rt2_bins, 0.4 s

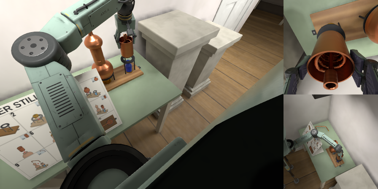R 778 -338 223, 26 -8 -96, 27 96 -1, 75. Base. Camera 216 -43 588, 48 -34 -81, -58 -81 0

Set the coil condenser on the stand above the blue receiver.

0 129 128 113 128 126 126 116 128 128 128
